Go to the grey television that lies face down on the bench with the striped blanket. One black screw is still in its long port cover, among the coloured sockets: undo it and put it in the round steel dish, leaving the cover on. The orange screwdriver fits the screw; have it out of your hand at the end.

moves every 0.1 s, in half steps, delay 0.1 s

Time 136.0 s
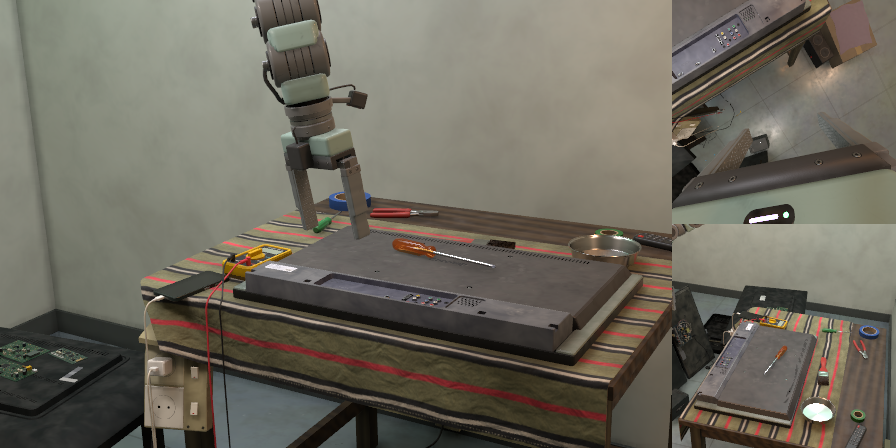C517 R495608591517599501563490423110e473504635

hold
B496503500
B485511500
B473521500
B464528500
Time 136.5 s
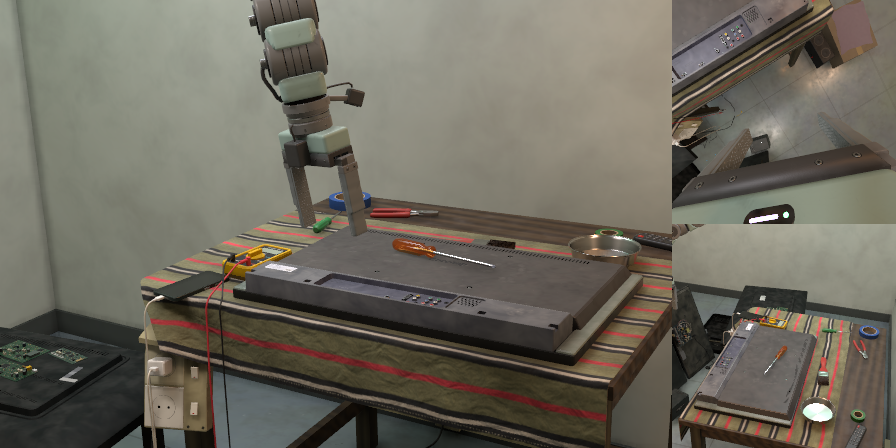C517 R491608601517599502563491423110e470505642

B461530500
B465526500
B475519500
B489509500
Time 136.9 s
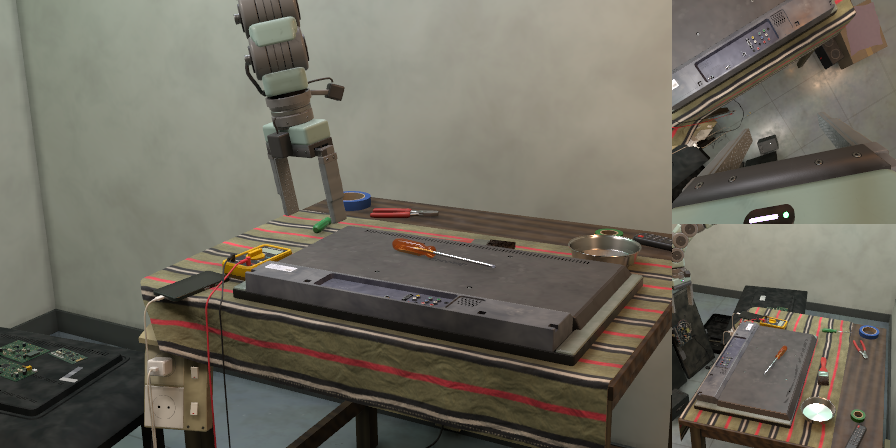C517 R485609616517599502563491423110e464504660

hold
hold
hold
hold
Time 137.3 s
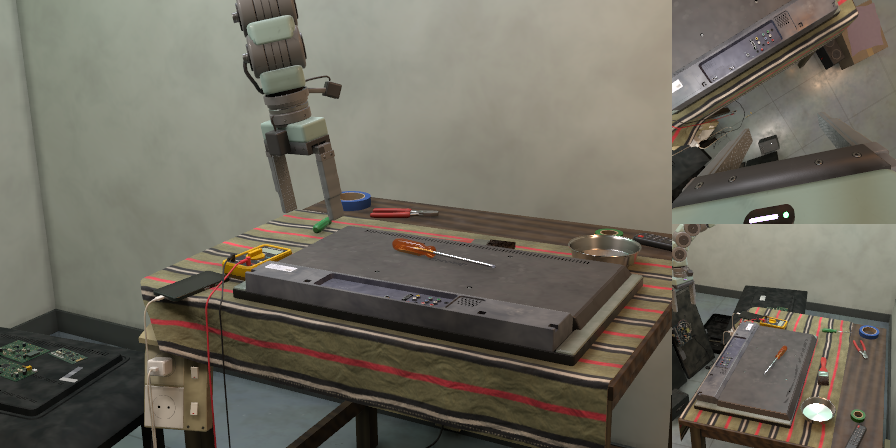C517 R486608616517599501563490423110e464505660

hold
hold
hold
Re501526514
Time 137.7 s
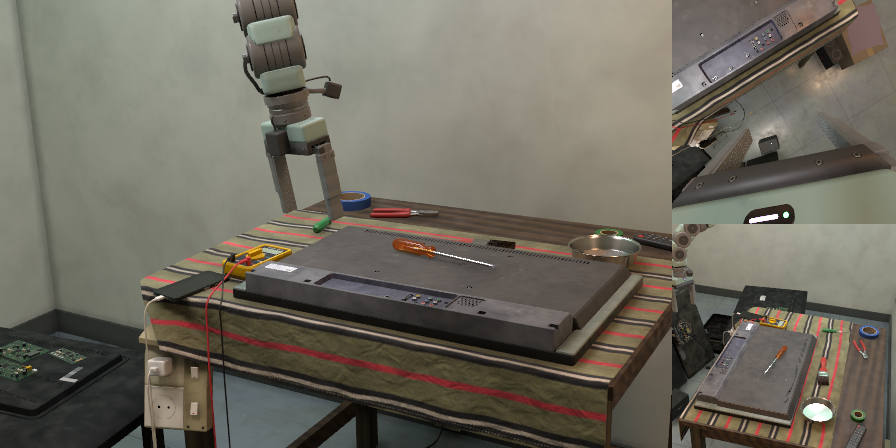C517 R486608616517599501563490423110e464505660

hold
Re500554530
Re499566536
R500500502e492558529
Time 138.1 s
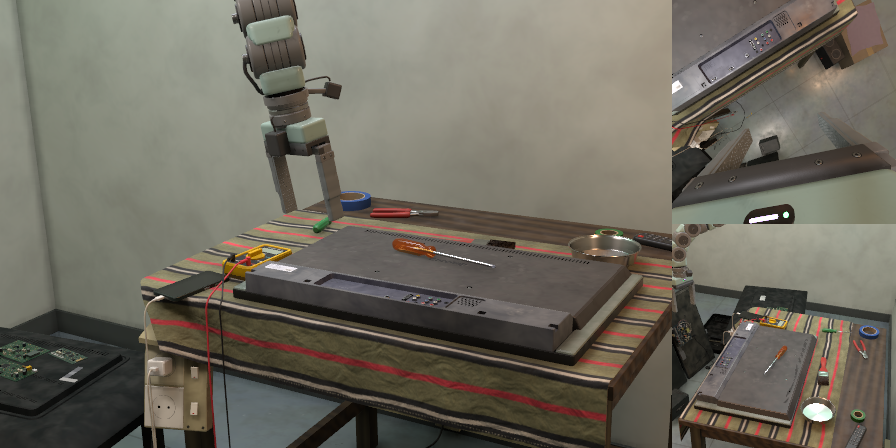C517 R485609616516599502563491423110e464512664

Re489538515
Re485534509
R500500500e481534507
Re478534504
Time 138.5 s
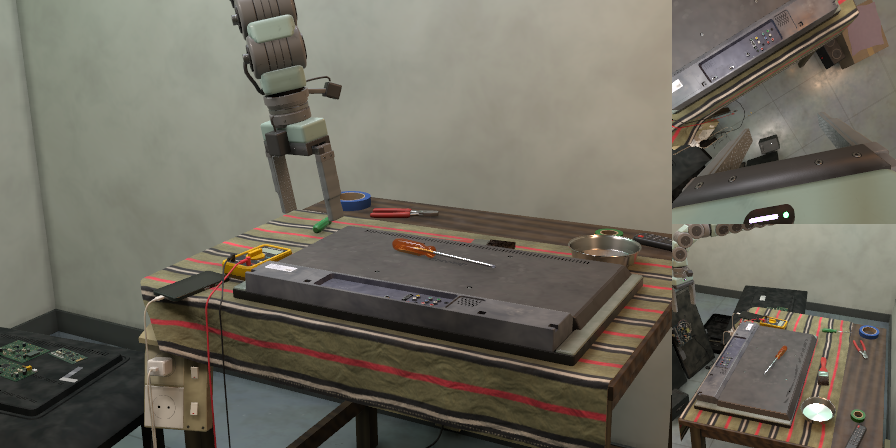C517 R485608616516599502563491423110e461519666

Re478532500
Re476530498
Re474528498
Re474526496
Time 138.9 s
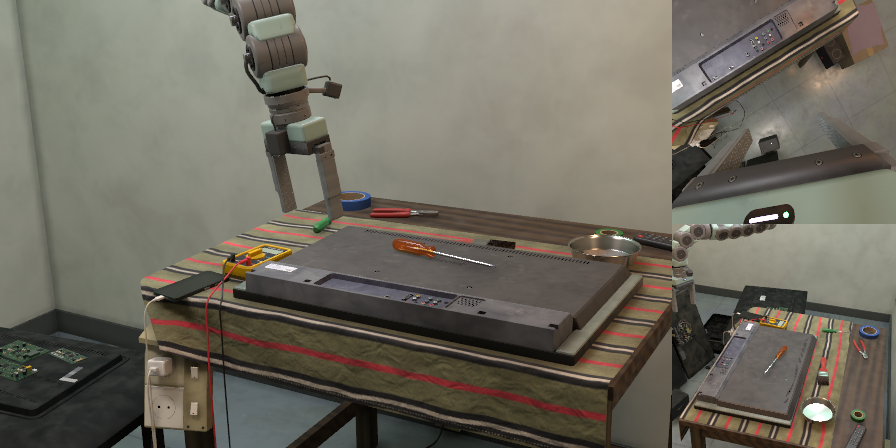C517 R486608616516599501563491423110e456526666

Re472526494
Re475524492
R502500500e477524490
Re479522490
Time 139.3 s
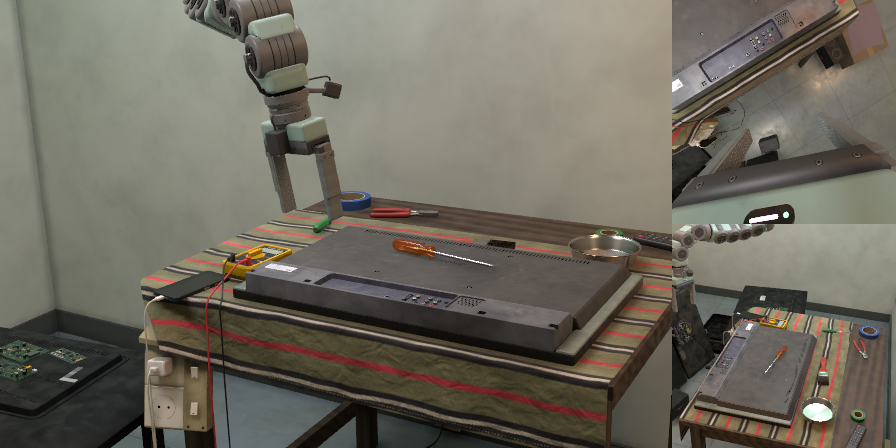C517 R486608616516599501563491423110e451531665

Re482518495
Re484518493
R500500500e486518493
Re491516491
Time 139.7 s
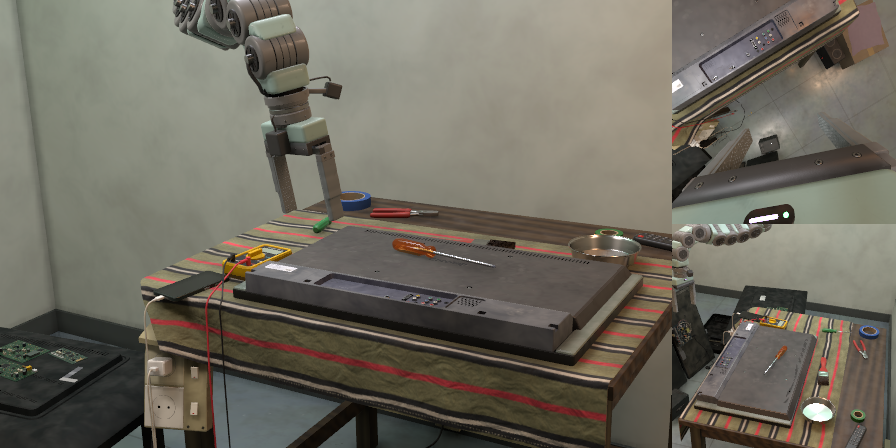C517 R485608616516599501563491423110e447535663

hold
R504500504500502498460e488520499
R510508525500508494460e473536516
R515518547501514486460
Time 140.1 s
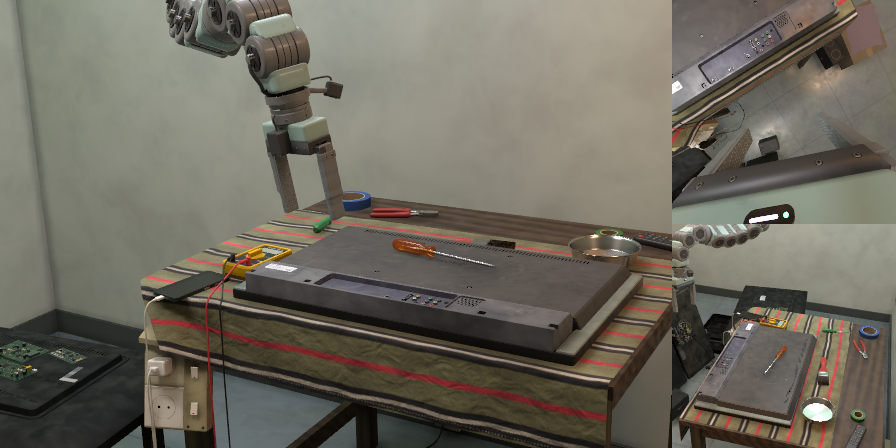C517 R487609618518598501561489422110e445540664

R527530574501520480500
R534532587502526476460
R539536597504528474460
R537534595504528474467e457580591
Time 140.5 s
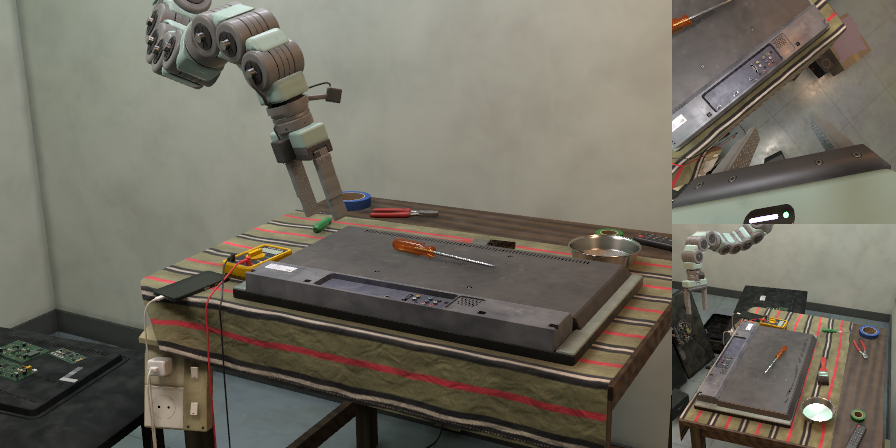C517 R493615635533594497544482412076e432556677

R537534595502528472500e465578600
R537532593502528472500
R535536593504528474500
R537532591502528474500
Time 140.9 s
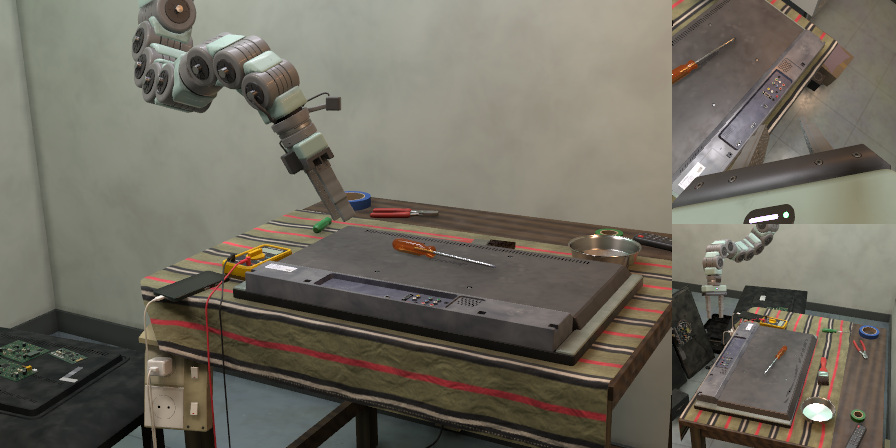C517 R500622654548587490521477405052e426571698

R535534591502528474500
R535532593500528474500
R536532589500528474500
R535532591500528474500
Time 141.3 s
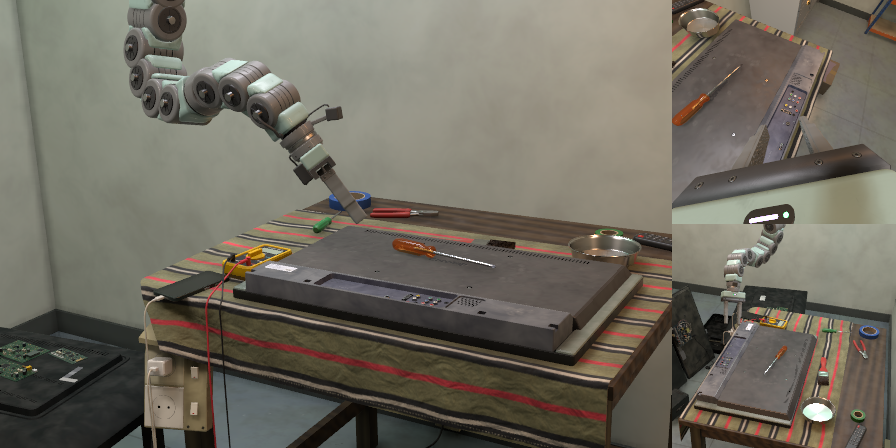C517 R508628674560577479497476403052e422581724

R534532589500528474500
R533532591500528474500
R532532589500528474500
R534530589500528474500
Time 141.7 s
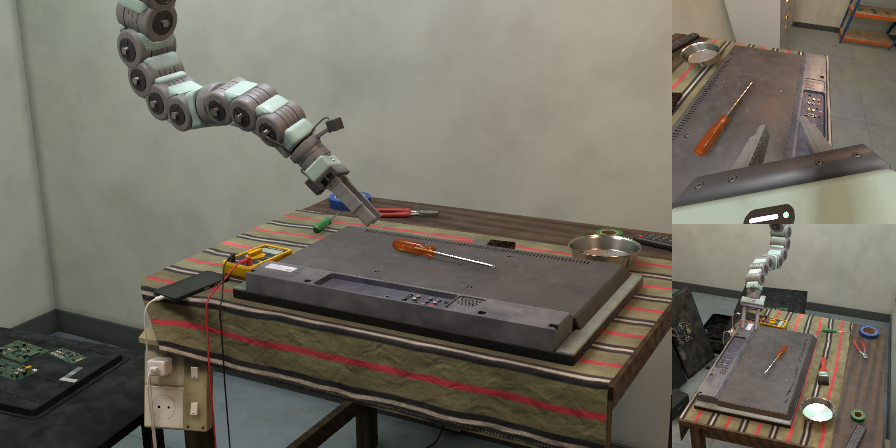C517 R515635692568566467473480406052e423586753

R531532593500528474500
R531534595502528474500
R533530593500526474500
R533530591500526476500
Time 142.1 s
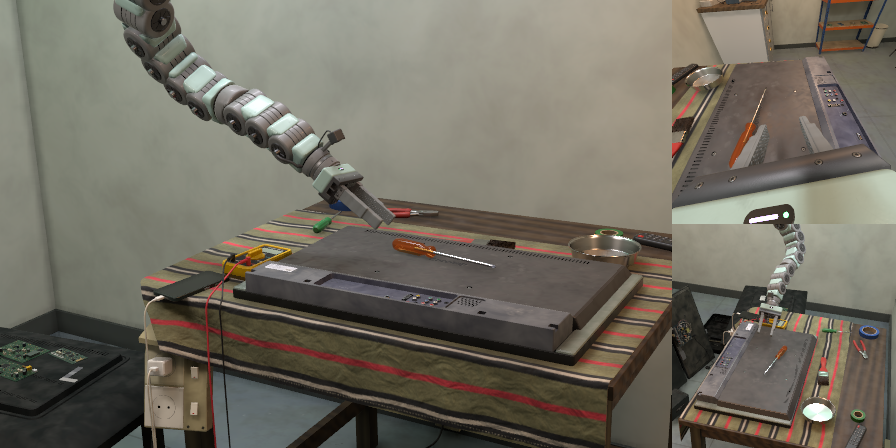C517 R522642713570552451449489415052e430583780

R531530591500526476500
R530526582502524476500
R521520564501520480500
R515516543501514486500
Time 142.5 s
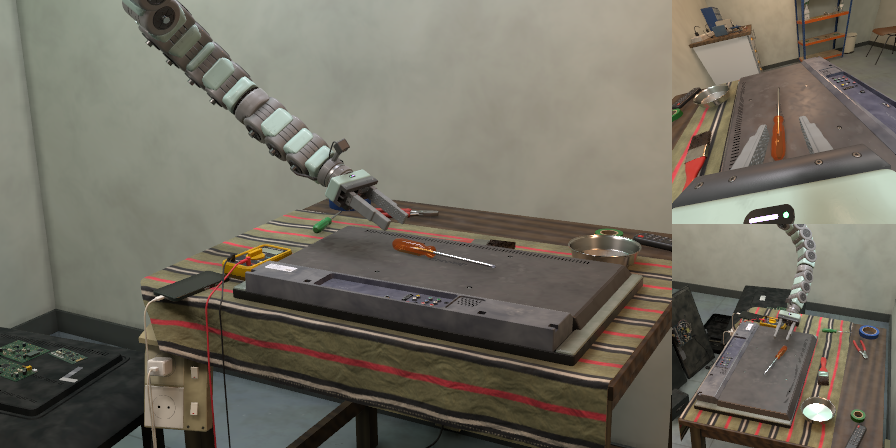C517 R527647729568542440434499425052e437581792

R508508523
hold
hold
hold
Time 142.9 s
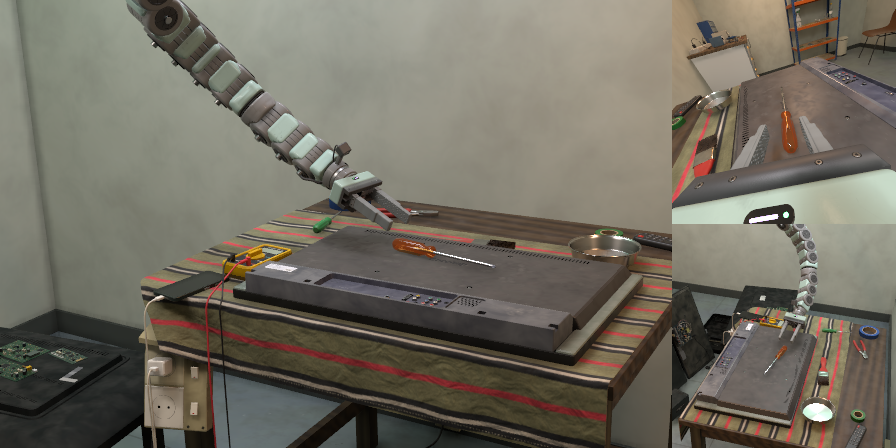C517 R527648731568541439433500426052e438581792

R502512496500500500500
R505524490e515512485
R509534485e518518473
R509538487
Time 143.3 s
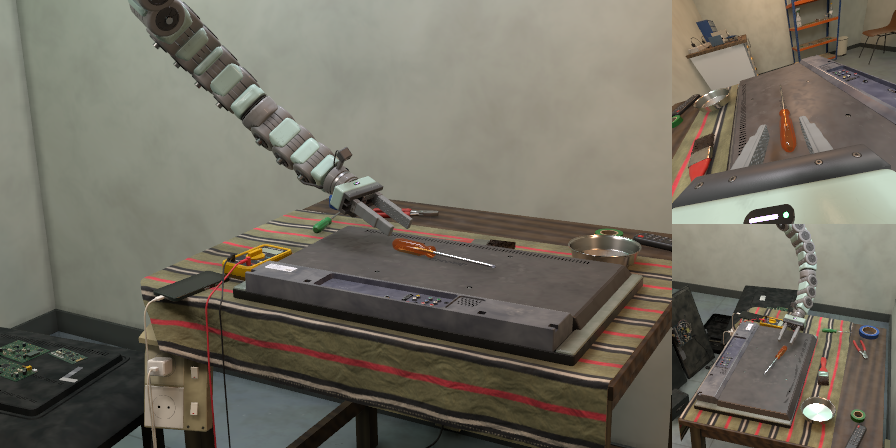C517 R529653729568541439433500426052e441584789

R509536489
R505530490
R504522498
R502516498
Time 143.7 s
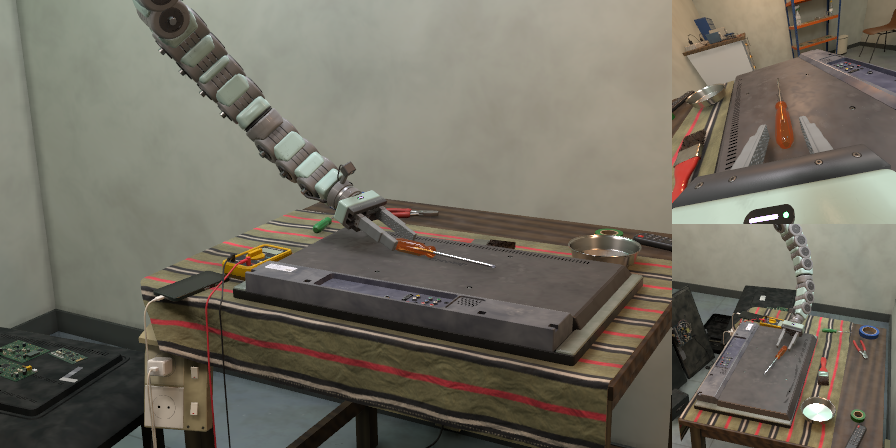C517 R530659728568540438433500426052e443588782

hold
hold
hold
R500500500500500500460
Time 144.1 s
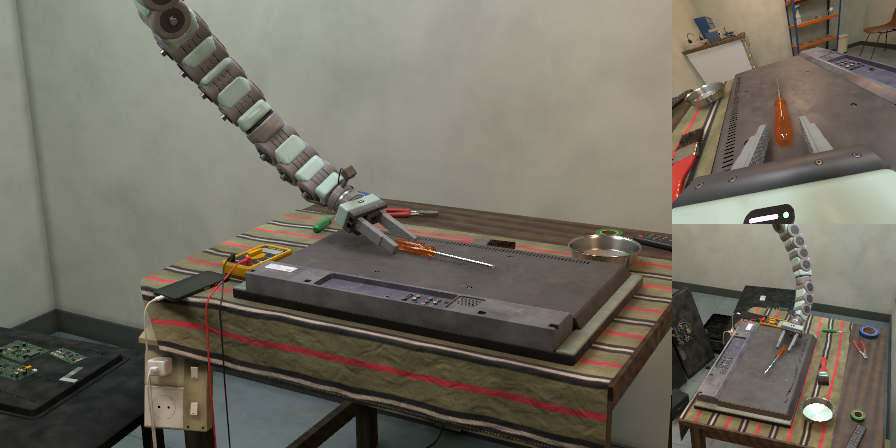C517 R530660728568541439433500426052e443589781

R500500500500500500460
R500500500500500500460
R500500500500500500460
R500500500500500500460
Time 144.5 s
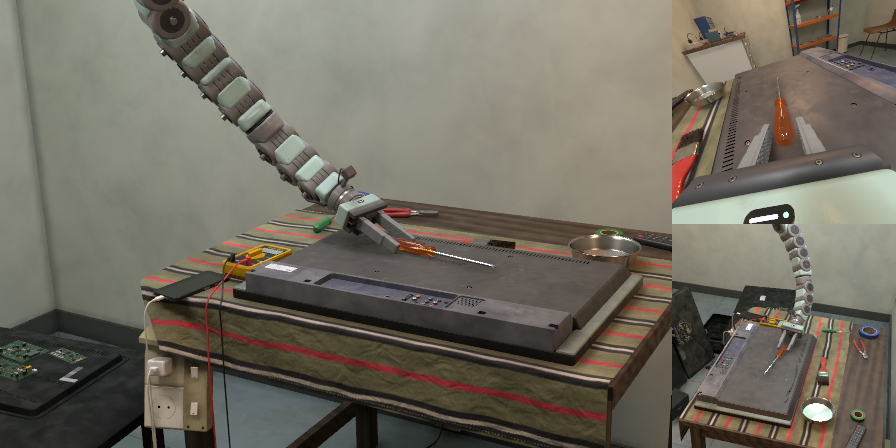C517 R530660728568540439433500426032e443589781

hold
hold
hold
hold
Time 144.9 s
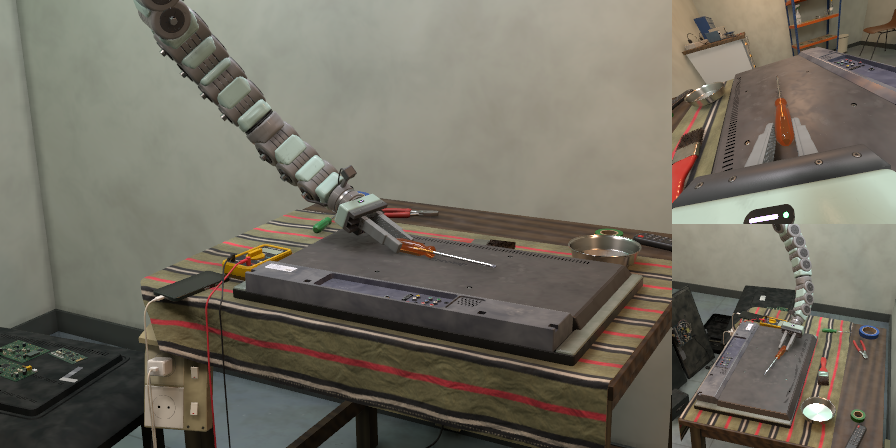C517 R530660728568540439433500426028e443589781

hold
hold
Re496502496
Re493504491
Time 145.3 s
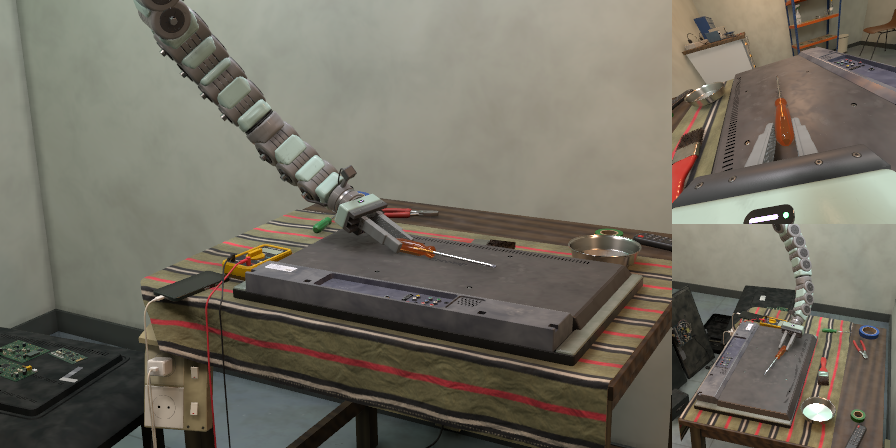C517 R530660728568541439433500426028e443589781

hold
Re491506491
hold
R500500500e491508491
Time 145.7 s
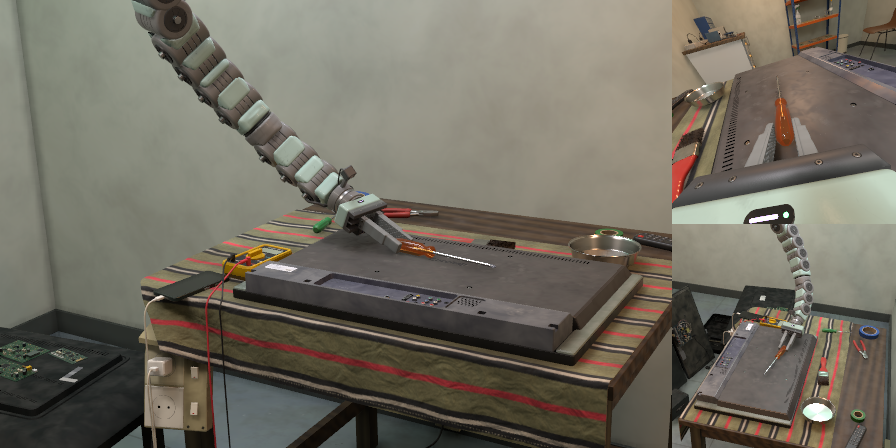C517 R530660727568541439433500426028e441590779

Re491508491
hold
Re492506493
hold
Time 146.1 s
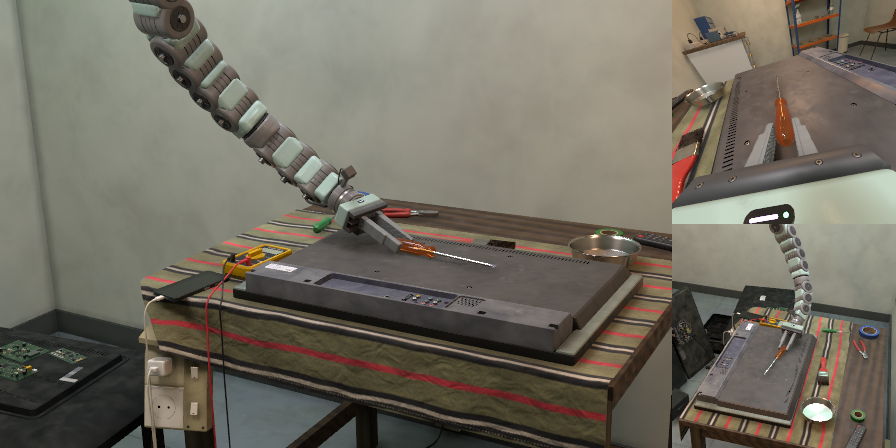C517 R530660728568540439433500426028e440592777

Re493508491
hold
Re493508489
hold
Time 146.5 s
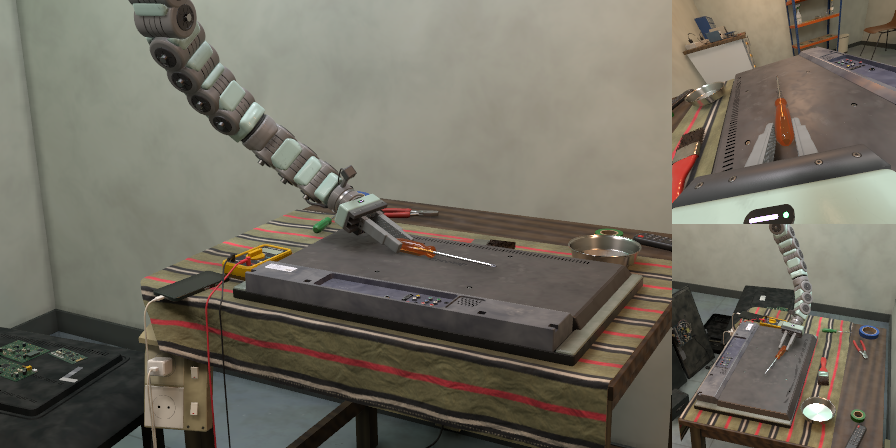C517 R530660728568540439433500426028e438593775

Re493508489
Re493508487
Re495508488
Re495508488
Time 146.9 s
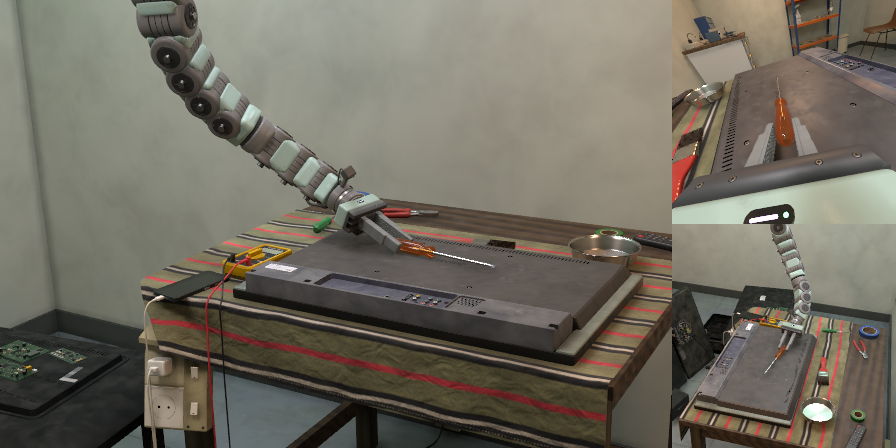C517 R530660727568540438433500426028e437595773

hold
Re497506486
hold
R500498500e495506486
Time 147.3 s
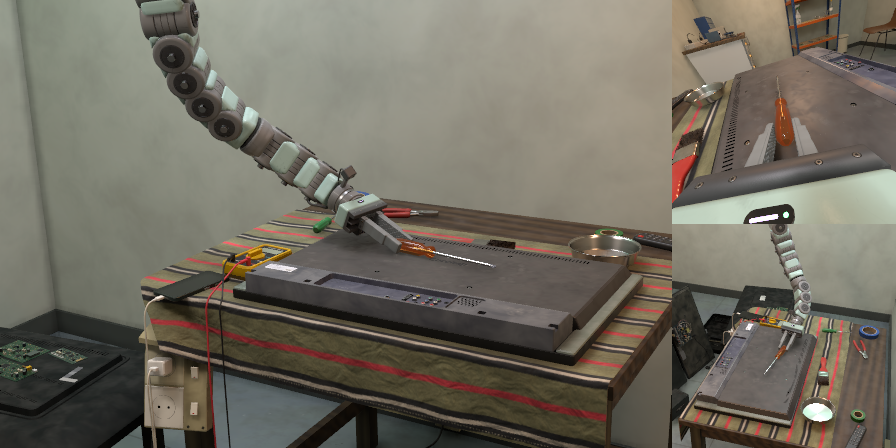C517 R530660728568541439433500426028e436596771

R500490498e491502491
R500476500e486496501
R500462500502502500500e481490511
R500448494508504499500
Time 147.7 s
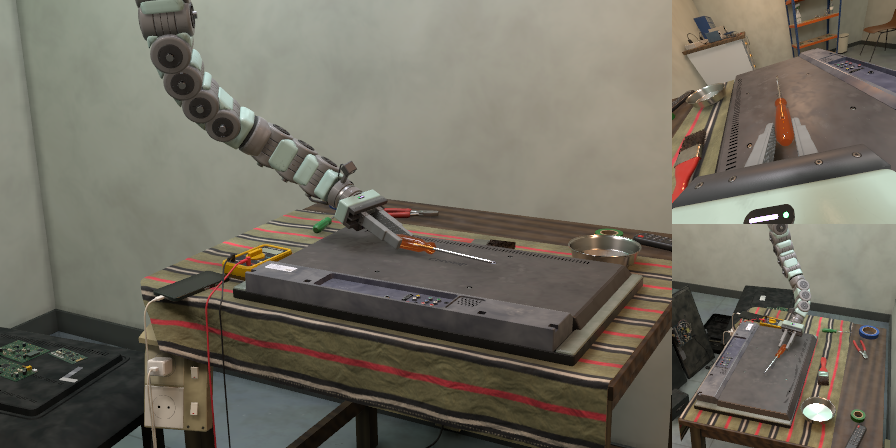C517 R530654728567542439432501426028e433595771

R504444474527516492500
R503444454547528483500
R508436444556534480500
R508428442556534480500e552426534
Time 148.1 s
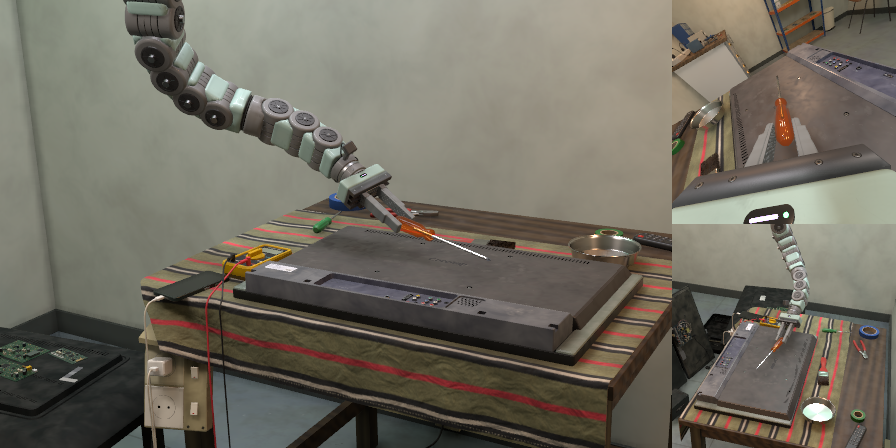C517 R531643720561555443422527443028e435585779

R507420438556536480500e556432504
R507416438560536480500e556440476
R510416445562536481500
R514416451564536481500
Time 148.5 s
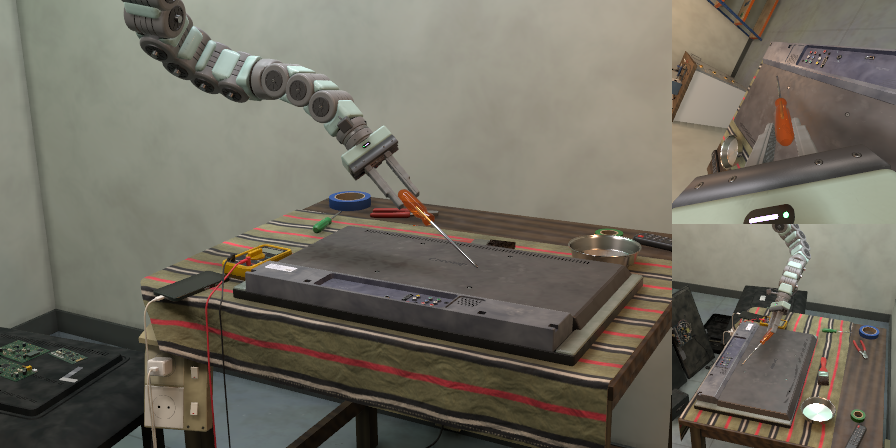C517 R532626707556569455418555484028e447571776

R516422453564536481500
R514430451564534481500
R514438449566536481500e569442413
R516444449566536481500e560452400
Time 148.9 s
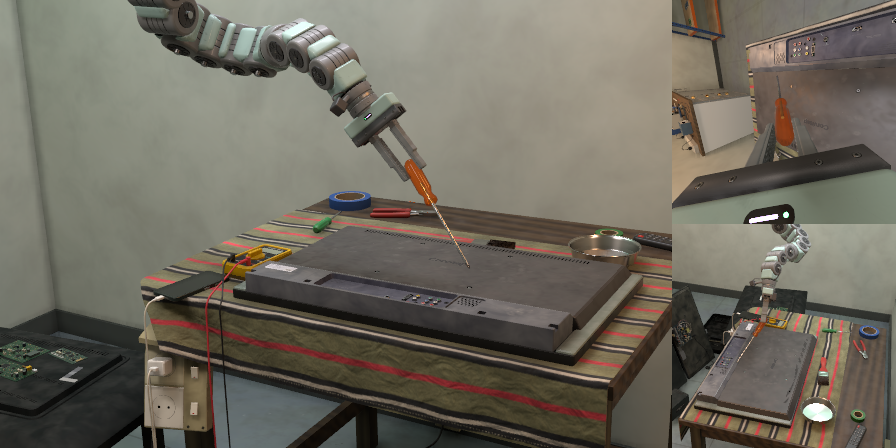C517 R534610696558577474430563533028e463557762

R514456449566534481500e546458395
R512466449566534481500e530472388
R514480451565534483500e514490387
R511496455563532485500e502494394
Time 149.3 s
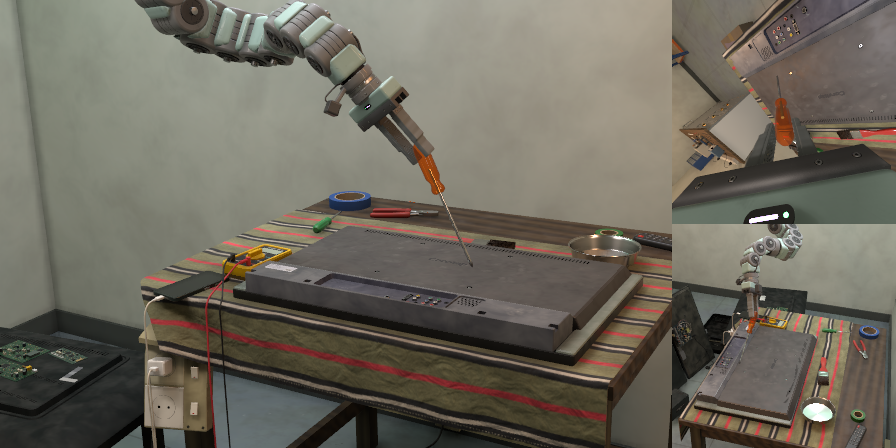C517 R538602685565576495453546575028e470551739

R509508457555530484500e491504405
R509516461549526486500e480518416
R507528466547524487500e478518424
R504530468543522489500e479508434
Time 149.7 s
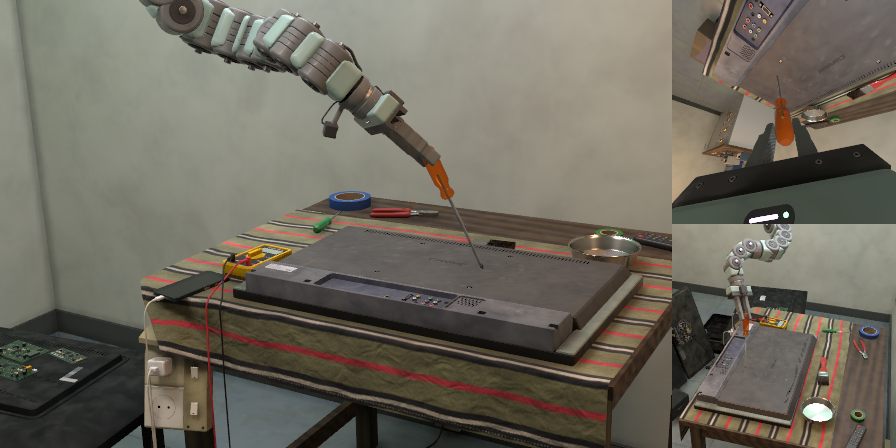C517 R540604675574567508474518595028e467553721

R506528474537520491500e480506442
R505520484527512494500e485502461
R500514498514504499500e491504481
Re498502498
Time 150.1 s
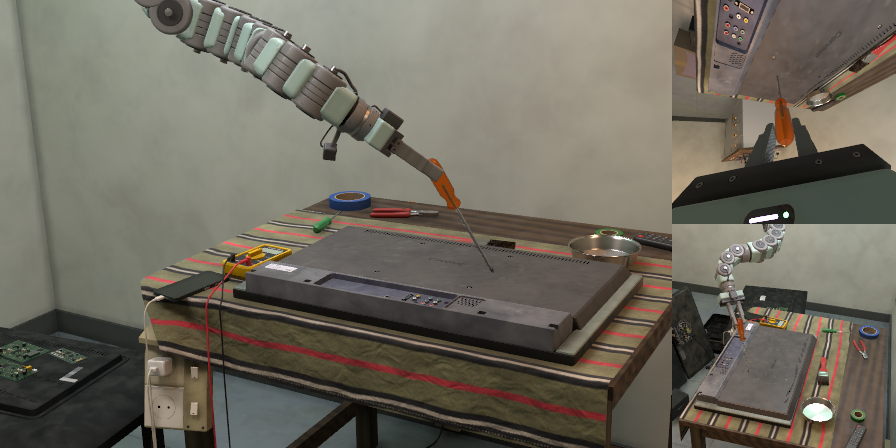C517 R541607670578561512484501599028e464554712

hold
hold
hold
R500502504500500500500
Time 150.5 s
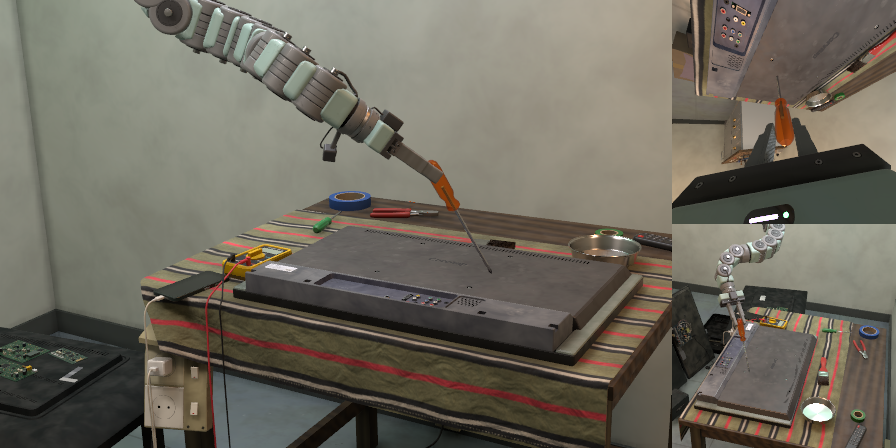C517 R541608671578561512484500599028e464554712

R502504504
hold
hold
hold
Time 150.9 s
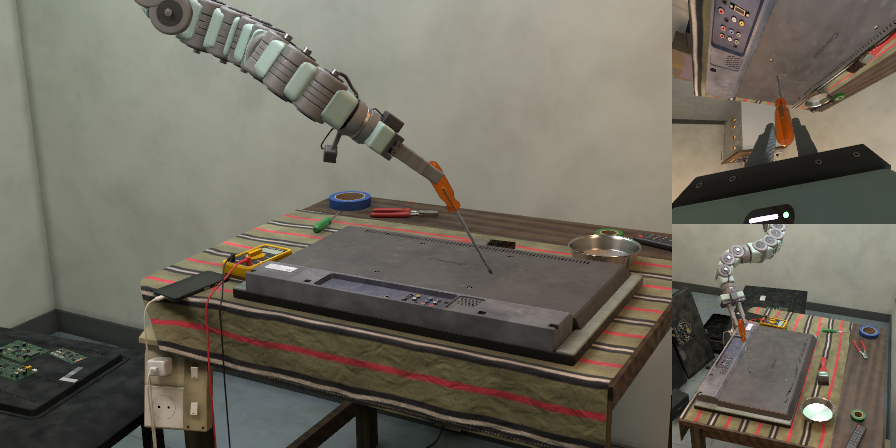C517 R541608671578561512484500599028e464554713

R498504500
R498508500
R498514498
R498518498
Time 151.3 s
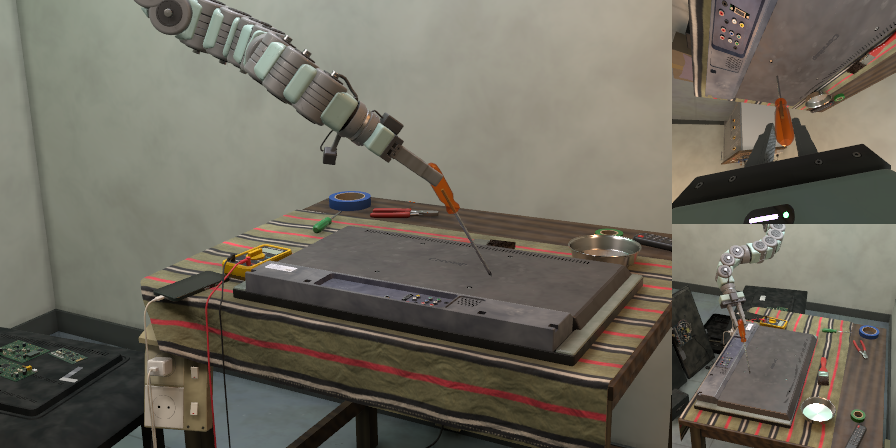C517 R541611671578561512484500599028e463555712

R494518498500500506500
R490518497499500514500
R488514497496500524500
R482516499496500532500e522484504
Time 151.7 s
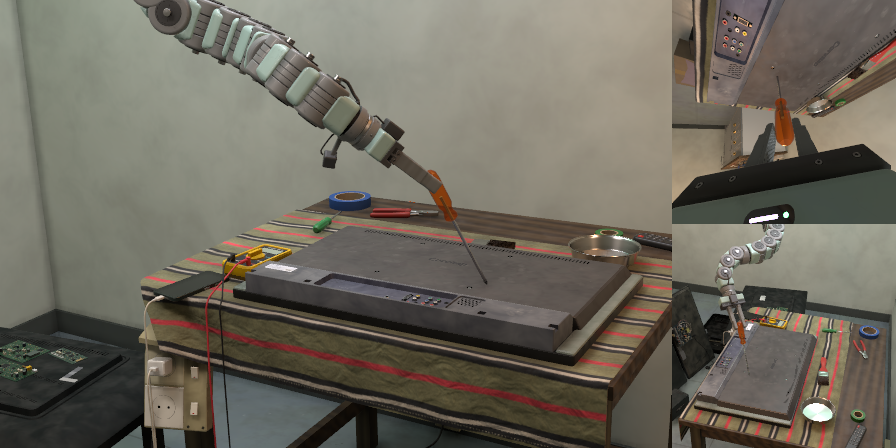C517 R539613671571569512484500599029e464554712

R482514499495500538500e528482502
R482514497493500538500
R486510499496500532500
R488508501496500524500
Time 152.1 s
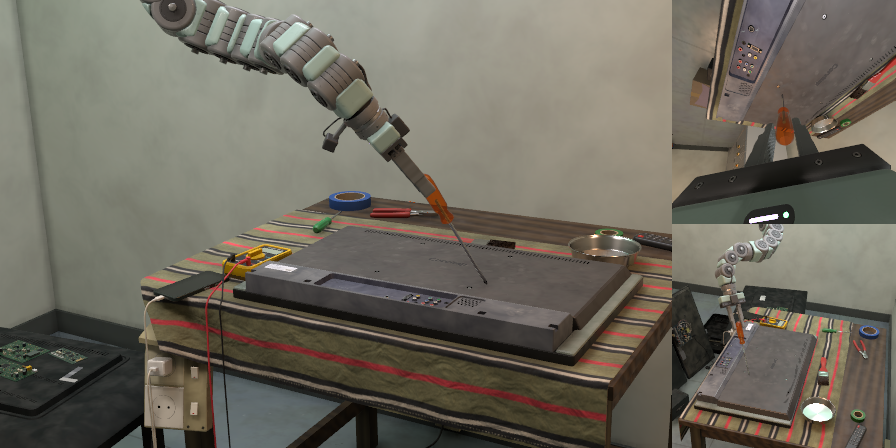C517 R536615670557581509484500599029e469551712

R492496499497500516500
R496484502
R500476502
R502472500
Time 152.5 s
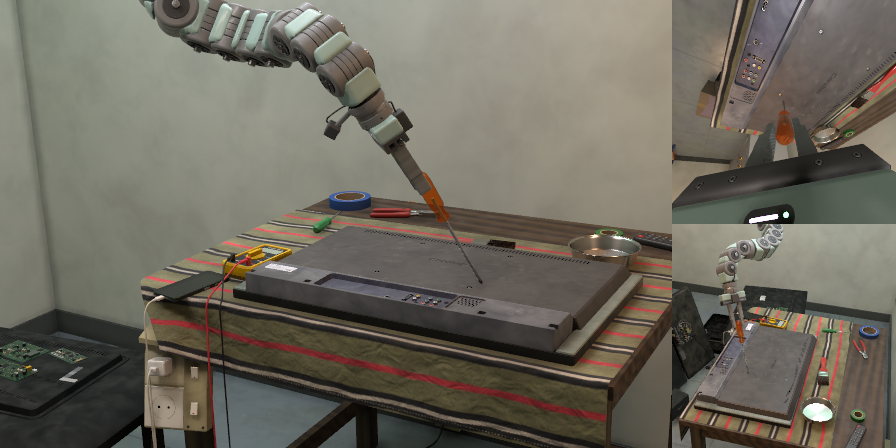C517 R535612670551585508484500599028e471548713

R500482498e502498498
R502492500
hold
hold
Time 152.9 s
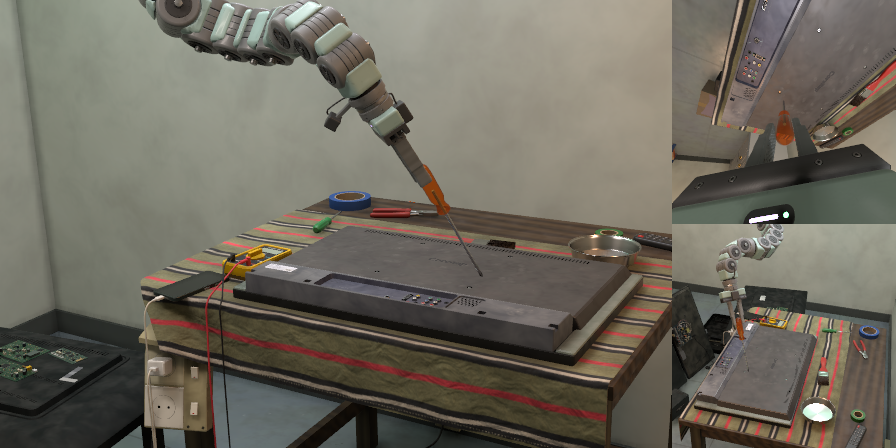C517 R535610670551585508484500599028e472547713

hold
hold
R500498498
R500496496
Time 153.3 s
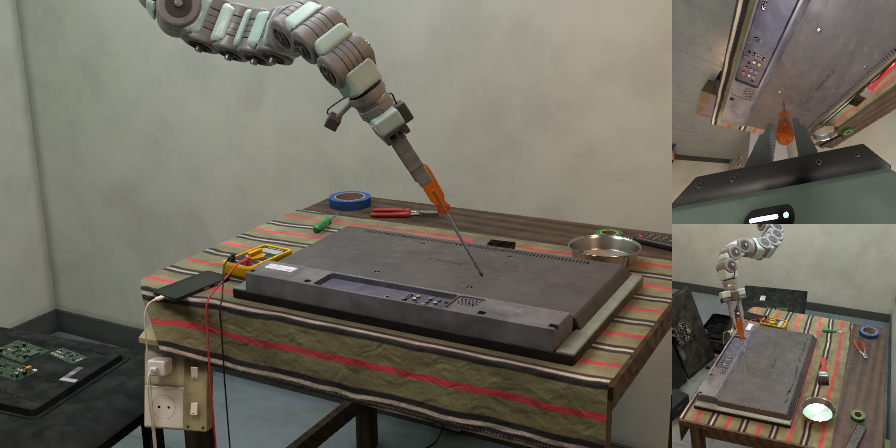C517 R535610670551585508484500599028e472547713

R500496496
hold
hold
R496482496499506508500
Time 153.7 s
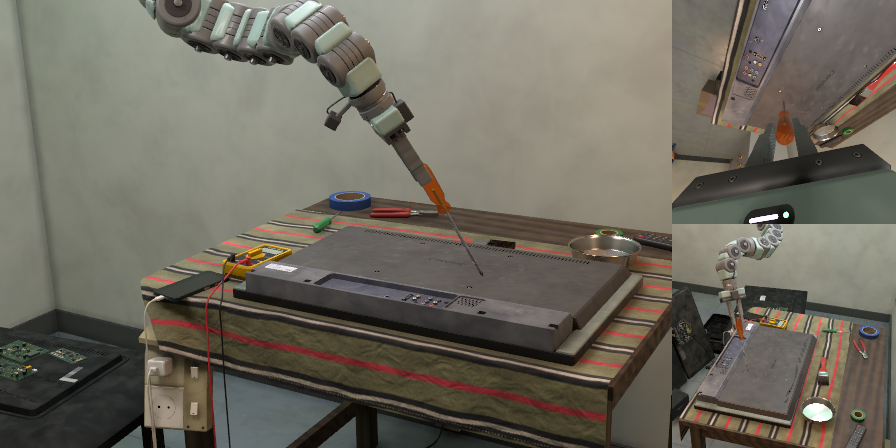C517 R535609670551585508484500599028e472547712

R493466489499514520500
R496460478500524532500
R494464469501532540500
R493462461501536544500
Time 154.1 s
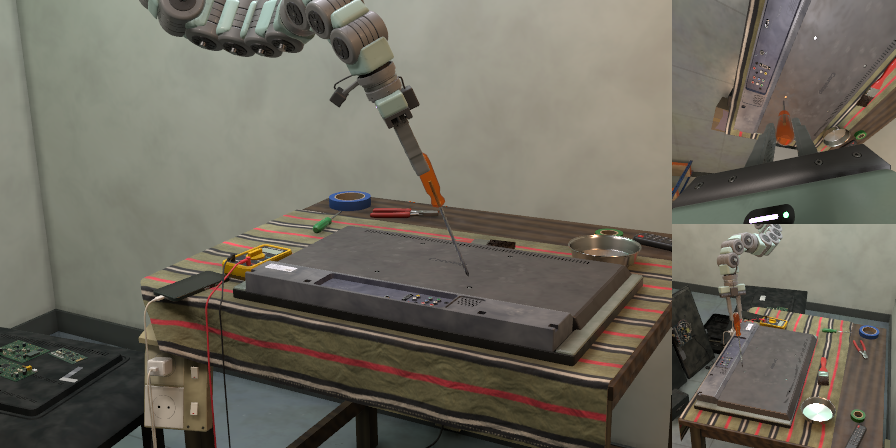C517 R534601665529596500504499600028e478538710

R491476457503530538500
R489492453504526532500e515458407
R485500455506524529500e519462405
R491506463505518520500
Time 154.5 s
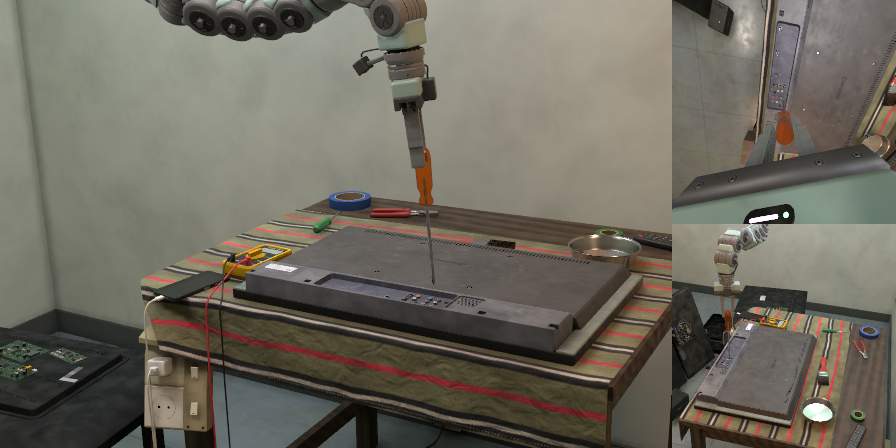C517 R532600655505600499523500597028e484528691

R492514469503512514500
R495522488503508508500
R500518496
R502510500
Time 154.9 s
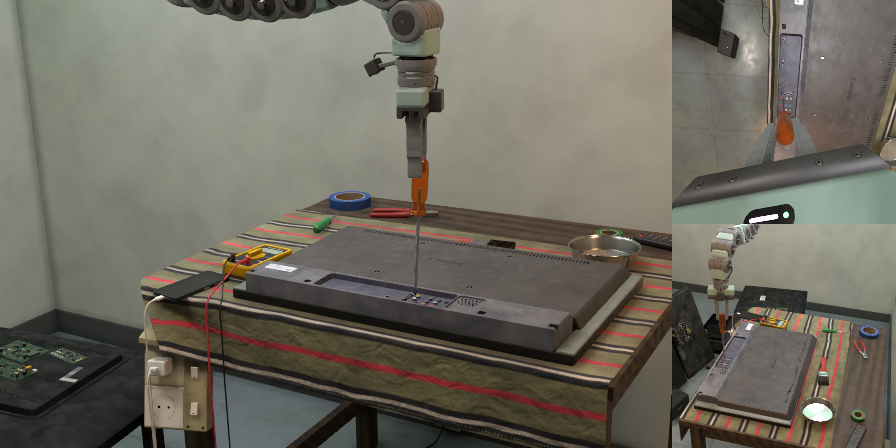C517 R531603652500600500528500596028e486524682

hold
R500500500
hold
hold
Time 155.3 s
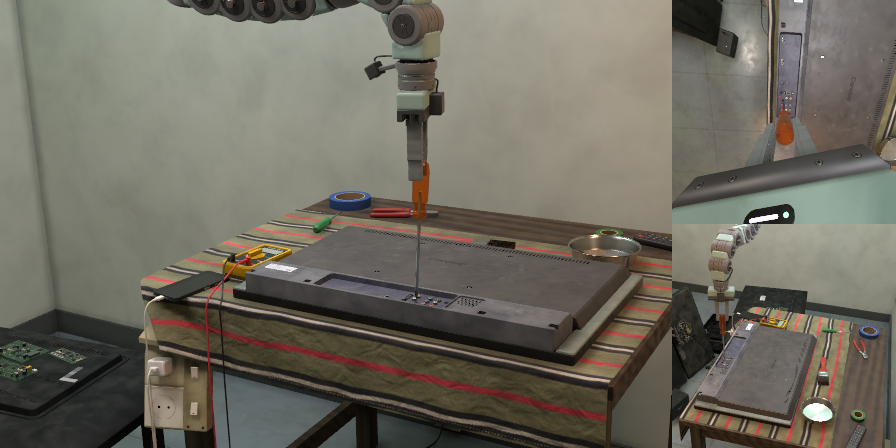C517 R531604652500600500527499596028e485525683

hold
R498504498
R498508496
R498508498
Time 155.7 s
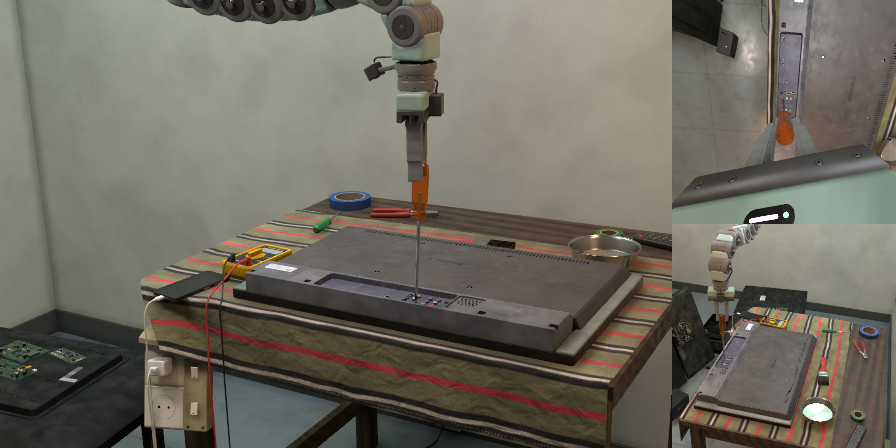C517 R530605652500600501527499596028e485525682

R500506500500498500500
R500504502500486500500
R500502500500472500500
R500502500500454500500
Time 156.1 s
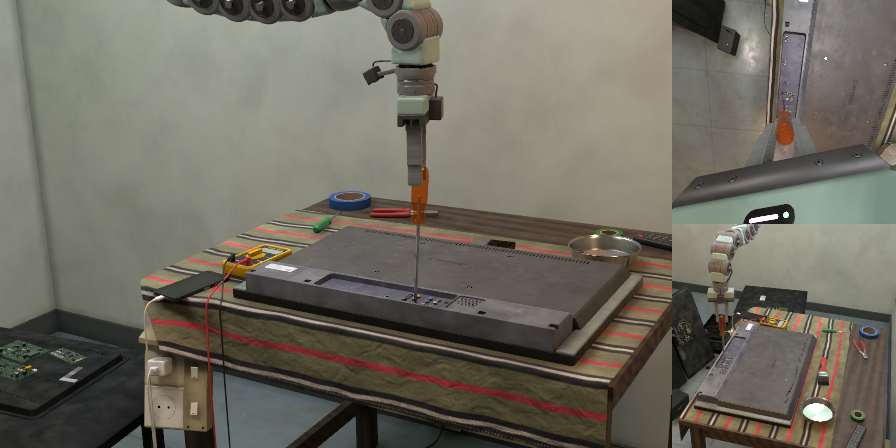C517 R530606652500600501513499599028e485525682

R500502500500446500500e496492496
R500500502500462500500
R500502502
hold
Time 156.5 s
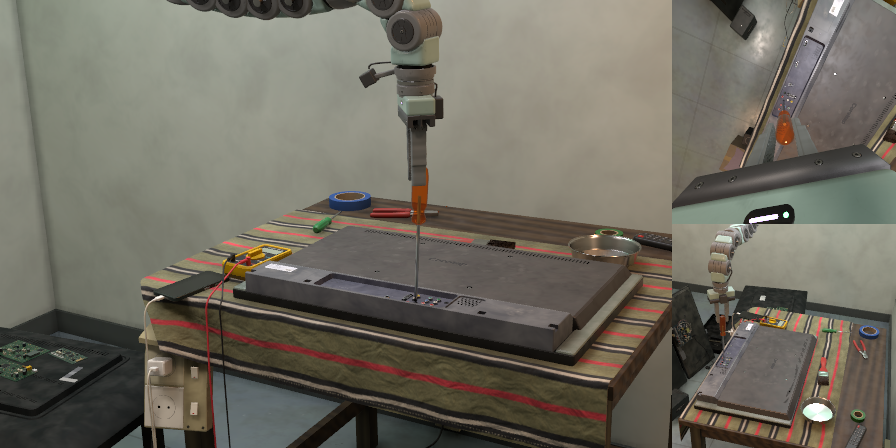C517 R530606652500600501491499600028e484524681

hold
R500502502498486500500
R500502502498470500500
R500502500500452500500
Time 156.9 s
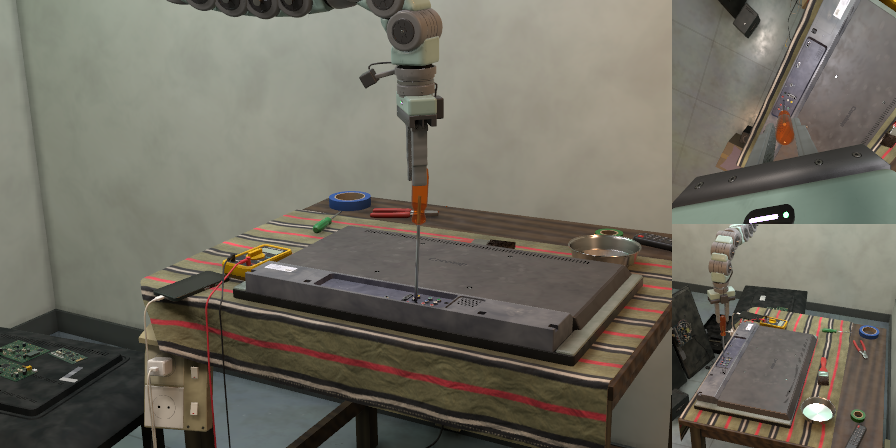C517 R531606653500600500477500597028e484523681

R498502500500446500500e497488490
R498502500500462500500
hold
hold
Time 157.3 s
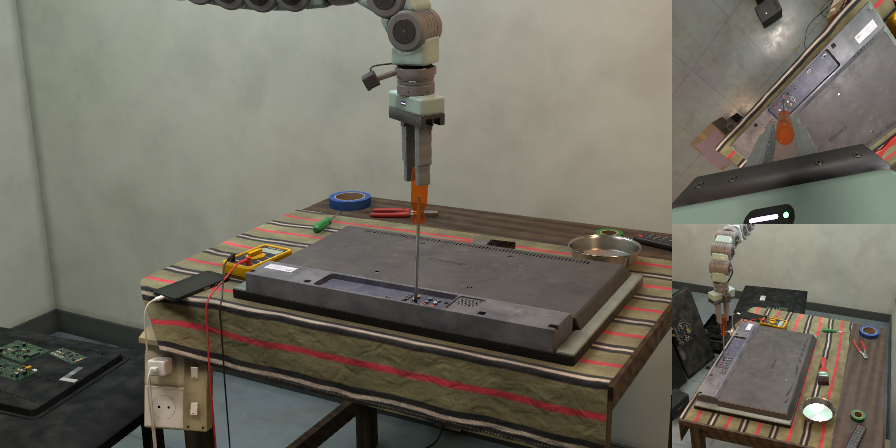C517 R530606653500600501456499590028e484521679

hold
R500506500
R500508500
R500512500
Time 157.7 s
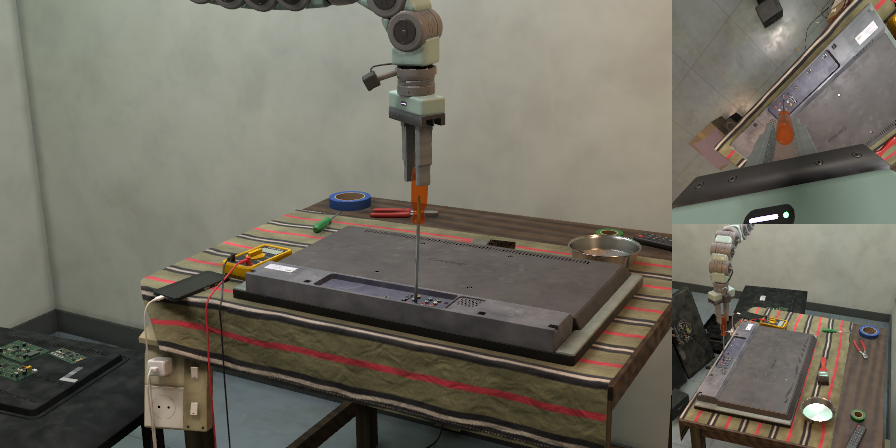C517 R531606653500600501456499590028e484521679

R500516500498498500500e502512506
R498516500498488500500e502514506
R500504498498476498500e498510504
R500498498498464498500
